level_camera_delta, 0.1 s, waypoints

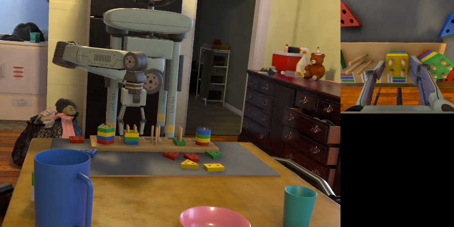R -110 373 1481, 0 100 0, -98 0 -22, 61. Base. Camera 451, 2 20 98, 100 -8 0

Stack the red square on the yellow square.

R498453500500500500500 B501500500
